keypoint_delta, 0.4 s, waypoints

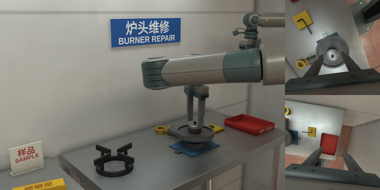R 545 270 1541, 0 100 0, 79 0 61, 84. L 224 437 1253, 0 100 0, 37 0 -93, 76. Base. Camera 559, 0 24 97, 100 2 0

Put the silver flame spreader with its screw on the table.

R500500500500500500500500500 L500515500500499500499500500 B500500500
